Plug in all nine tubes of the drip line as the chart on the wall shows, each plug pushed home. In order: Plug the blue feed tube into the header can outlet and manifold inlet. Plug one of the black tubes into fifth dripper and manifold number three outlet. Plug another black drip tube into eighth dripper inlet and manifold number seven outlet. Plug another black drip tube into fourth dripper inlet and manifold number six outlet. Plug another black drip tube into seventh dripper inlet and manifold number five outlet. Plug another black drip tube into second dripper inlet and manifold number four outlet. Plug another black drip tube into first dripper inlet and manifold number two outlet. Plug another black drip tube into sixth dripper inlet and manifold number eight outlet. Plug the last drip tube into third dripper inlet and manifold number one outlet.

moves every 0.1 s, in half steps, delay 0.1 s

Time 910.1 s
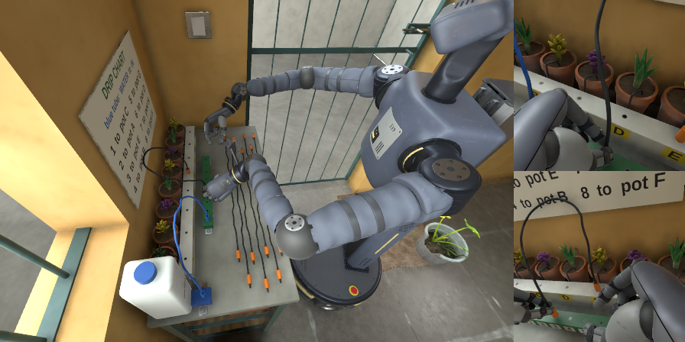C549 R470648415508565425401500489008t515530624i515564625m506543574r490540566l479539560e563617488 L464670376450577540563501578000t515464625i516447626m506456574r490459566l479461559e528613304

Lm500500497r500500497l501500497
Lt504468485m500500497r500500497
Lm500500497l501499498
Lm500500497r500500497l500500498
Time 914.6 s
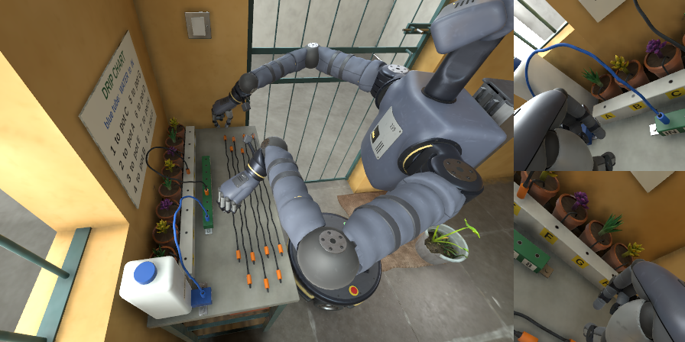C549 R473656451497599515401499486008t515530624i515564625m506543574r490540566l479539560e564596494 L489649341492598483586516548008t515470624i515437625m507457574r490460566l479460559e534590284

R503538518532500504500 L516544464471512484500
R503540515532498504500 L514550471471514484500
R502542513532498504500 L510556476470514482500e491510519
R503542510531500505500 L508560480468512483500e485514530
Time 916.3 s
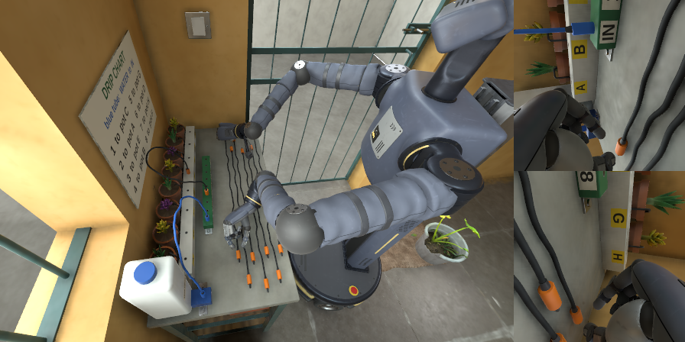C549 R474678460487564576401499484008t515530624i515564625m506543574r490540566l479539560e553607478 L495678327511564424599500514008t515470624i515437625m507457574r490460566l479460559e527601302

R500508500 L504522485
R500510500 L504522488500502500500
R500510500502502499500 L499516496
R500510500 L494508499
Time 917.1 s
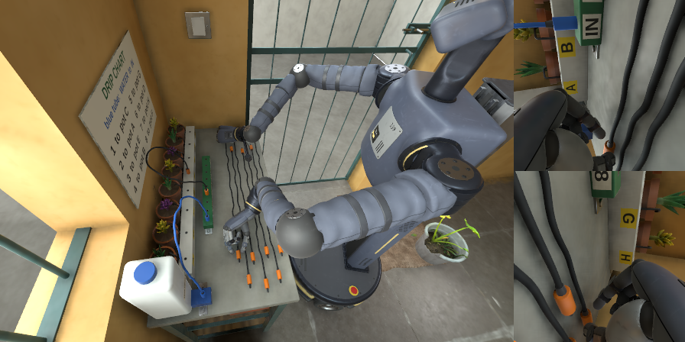C549 R474682460488563576401500485008t515530624i515564625m506543574r490540566l479539560e552610477 L495684324510564424599500513008t515470624i515437625m507457574r490460566l479460559e527604301

R500510500 L500506500
R500504500
hold
R500502500
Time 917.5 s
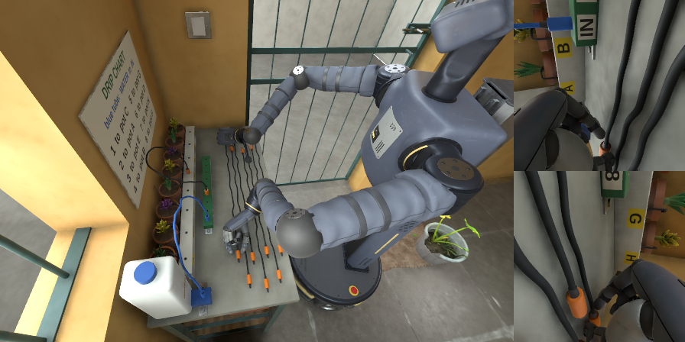C549 R474685460488563576401500485008t515530624i515564625m506543574r490540566l479539560e552611476 L495685324510564424599500513008t514470624i515436625m507457574r490460566l479460559e527604301

Ri500499500
Rt500504500i500496500 Lt501496500i501503500
Rt500505500i500495500 Li501504500
R500502500t501505500i501494500 Lt501495500i501505500
Rt500505500i501493500 Lt500495500i500506500
Rt500501500i501492500 Li501506500
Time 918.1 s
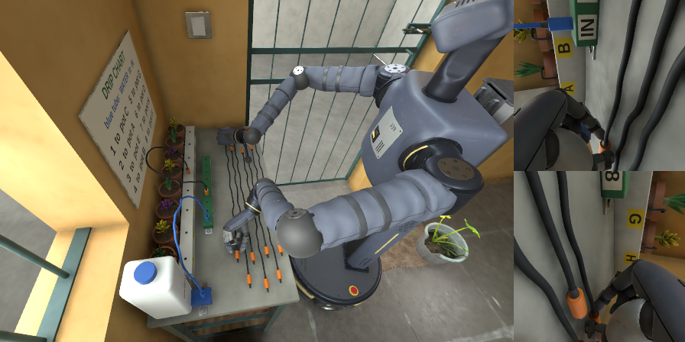C549 R474685460488563576401500485003t515534625i515562626m506543574r490540566l479539560e552611476 L495685325510564424599500513004t515467624i515438626m507457574r490460566l479460559e527604301

Rt501506498i502491497r500500499 Lt500499500i500503499
Rt502518493i503481491m500500497r500500497l500500498 Lt501489496i502514495m500500499r500500498l500500499
Rt504529487i506472485 Lt503478491i505524490m500500497r500500497l500500497
Rt504530486i506470485m500500497r500500497l501500497 Lt504471486i506531485r500500497
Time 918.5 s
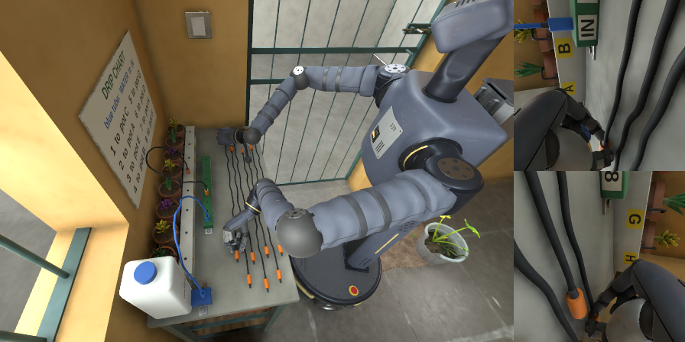C549 R474684460488563576401500485001t515535625i515559627m506543574r490540566l479539560e552611476 L495685325510564424599500513002t515465625i515439626m507457574r490460566l479460559e527604301

Rm500500497r500500497 Lm500500497r500500497l501500498
Rt504528487m500500497r500500497l501501498 Li506531485m500500497r500500497l501499498
Rm500500497r500500497l501500498 Lt504473488m500500497r500500497l501499498
Rm500500497r500500497l500500498 Lm500500497r500500497l500500498
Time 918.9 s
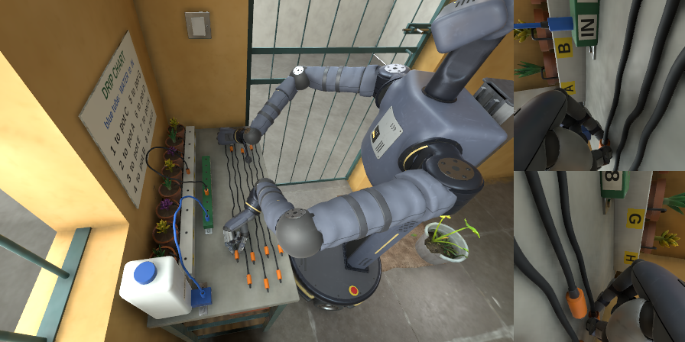C549 R474685460488563577401500485000t515537624i516559626m507544569r490540561l479540556e552611476 L495685324510564423599500513000t515462623i516440626m507456569r490460562l479460555e527604301

R500500500497500500500 L502500499502500499500m500500497r500500497l500500498
R500490500490500497500m500500497r500501497l500500498 L502490499510498500500
R501478502482502495500 L503478500520498503500m500500497r500499498l500499498
R507468507475504496500t503521491i504477490m500500497l500501498e517470537 L507468503528496505500t503479492i504524490m500500497r500499498
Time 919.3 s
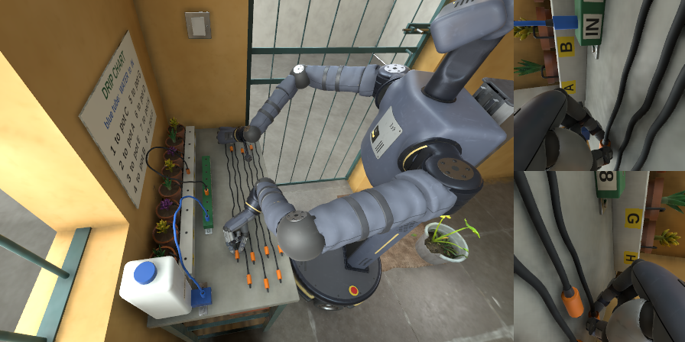C549 R474684460489567573401501485000t515537624i516559626m507544566r490540558l479540553e553611477 L495683325510567427599500513000t515463624i516441626m507456566r490460559l479460553e528604300

R514464510469504498500t502513496i502485495m500500497r500501499e523466547 L513464505533494506500t502487496i503516494m500500497r500499498
R518462515466504497500t502512496m500501498l500501499 L519462509533494506500t502488496i502515495m500499498l500499499
R520466518468504496500r500501499l500501499 L522466511533494506500t502487495r500499499
R521472519468504496500r499502499 L524472513535492507500t502486495
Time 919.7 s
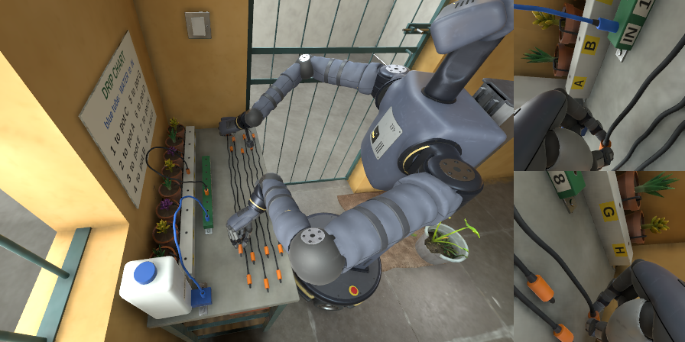C549 R477677462493582556401500488001t515536624i516559626m507545562r490541557l478541552e558604487 L498676327509583446599501517001t515464624i517441626m507455563r490459557l478458551e532599288

R524476520466504497500 L526476516535492507500
R526478523467504499500 L527478518533492506500r499498499
R526476526468506500500 L527478518533494506500e527490462
R525476522468510503500 L527476518533494506500
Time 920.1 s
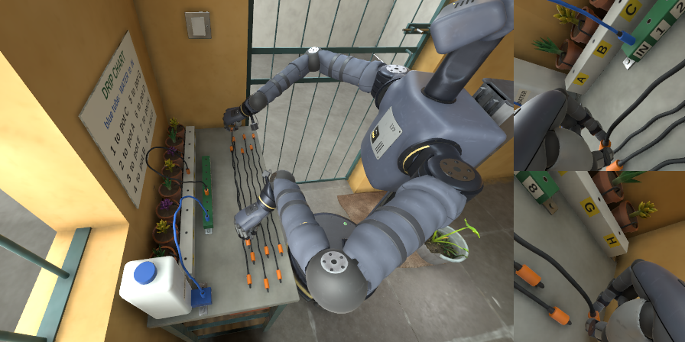C549 R482672465496594535400499491001t515536624i516559626m507545562r490543556l478541551e568601498 L504672331507595470597500523001t515464624i516441626m507455563r490457556l478458551e538597278

R528476515467512509500 L526476516533496506500
R527476508468514510500 L526476509532498504500
R526474502470516509500 L527474503532498504500
R520472498470518509500 L521474505532500504500
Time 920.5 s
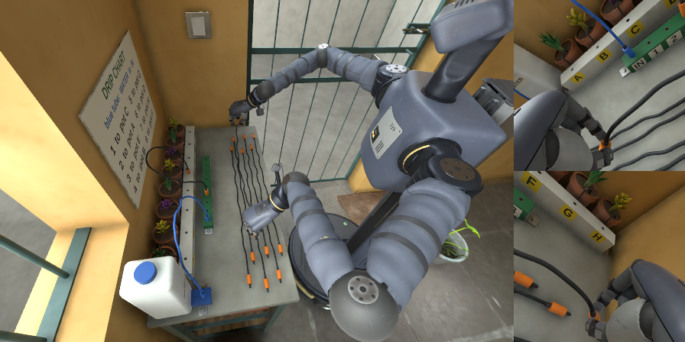C549 R488666467492599511400491502001t515536624i516559626m507545562r490543556l478541551e579601506 L509666335503600494597498525001t515464624i516441626m507455563r490457556l478458551e545596269

R513472498469518508500 L515472511534502503500
R507470500469516505500e528492515 L511470522533502501500
R501466502469516505500e524488513 L506468530533504501500
R492462503469518505500 L497464541536506502500
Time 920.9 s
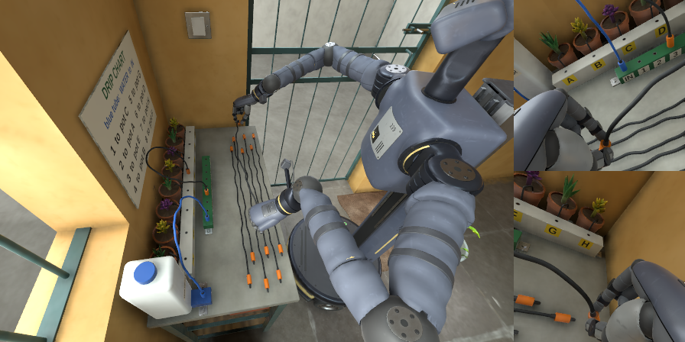C549 R490660466486599490402488517001t515536624i516559626m507545562r490543556l478541551e587600511 L512660340501598519597494523001t515464624i516441626m507455563r490457556l478458551e555596260

R487462502470518502500 L491462553536508502500
R477460499470516499500 L480460565536510502500e490490507
R468458493470516499500 L470458572534510500500e479492515
R463462489470518499500 L465462571534508500500t503485495i502516494e477500516
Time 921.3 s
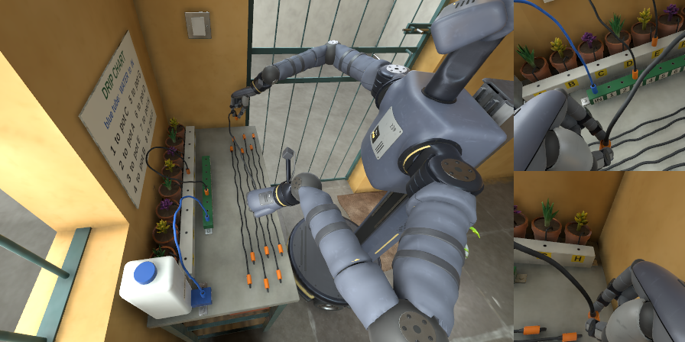C549 R488652466483594471405492530001t515536624i516559626m507545562r490543556l478541551e589599512 L510652351502591542598491516001t515464624i516441626m507455563r490457556l478458551e557594258

R464470487472520498500 L464470567536508502500t503482493i503519492
R462474485472522495500 L465476564537506503500t504479492i504522491
R458480486474522494500 L463482565534506503500t503476490i504524489
R446484489483524497500 L456486573523508501500t503473488i503527487
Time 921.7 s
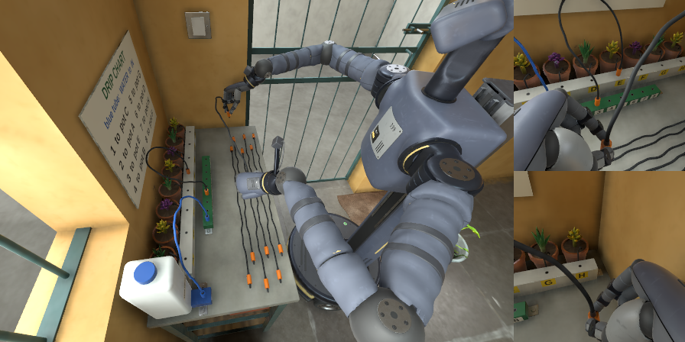C549 R478644462479585452412504547001t515536624i516559626m507545562r490543556l478541551e584598509 L502644369504575566599488507001t516464624i519442626m507455563r490457556l478458551e552596262

R435488495494530499500 L449488580510510500500t504471487i502530485
R428492502501534502500 L445492578504508499500e441494566
R423500508505534504500t503515495i503484494e438496453 L444496569503508498500t506471486i505529485e448490569
R421514507505534507500 L444502556504506495500i506528486e456488563
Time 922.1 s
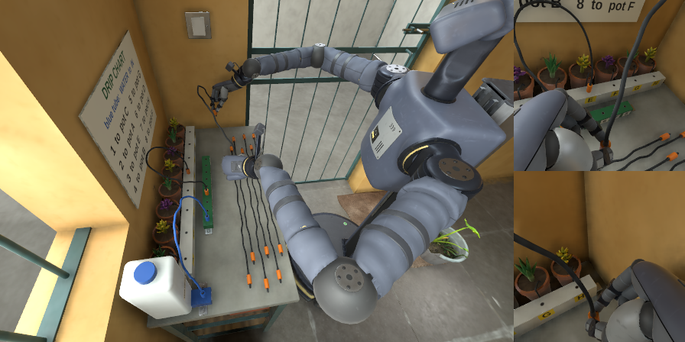C549 R465642461470583453423508563001t515536624i516559626m507545562r490543556l478541551e573599502 L492642384509569571599488500000t515464624i516442626m507455563r490457556l478458551e540597274

R421530499503534510500t503518493i503481492 L446504541503506493500e466490553
R424554497501524512500t503521492i504479491 L449508529501504494500
R427566498501514512500t503524490i504476490 L454510518502502496500t503475489i505526488
R439570497500506510500t503527488i503473487 L464512508500500497500t501483494i503519493
